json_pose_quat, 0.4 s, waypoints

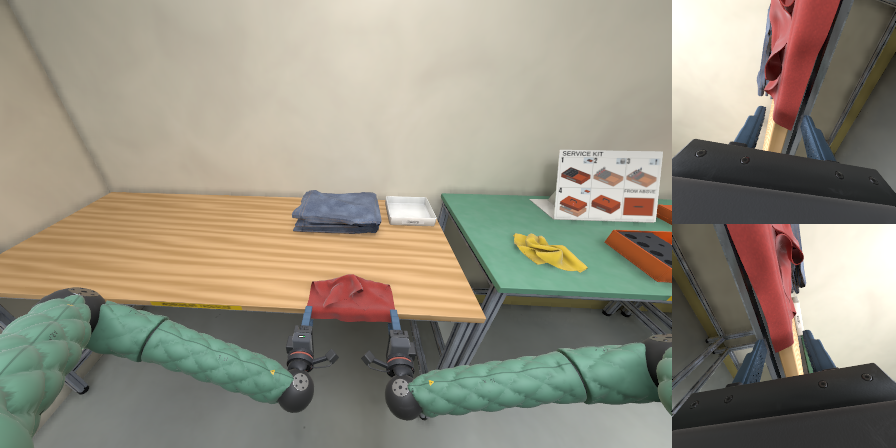R 639 -141 790, 100 -1 -4, 4 0 100, 52. L 641 112 789, 100 -1 -4, -4 0 -100, 50. Base. Head 3 33. Camera 151 4 1455, 83 4 -55, 5 -100 0
{"right": {"position": [0.639, -0.141, 0.790], "rotation": [0.494, 0.510, 0.508, 0.487], "gripper": 0.052}, "left": {"position": [0.641, 0.112, 0.789], "rotation": [0.488, -0.505, 0.512, -0.494], "gripper": 0.050}, "base": [0.000, 0.000, 0.000], "head": [0.052, 0.574]}

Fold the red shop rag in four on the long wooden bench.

{"right": {"position": [0.639, -0.141, 0.794], "gripper": 0.040}, "left": {"position": [0.643, 0.112, 0.793], "gripper": 0.036}}
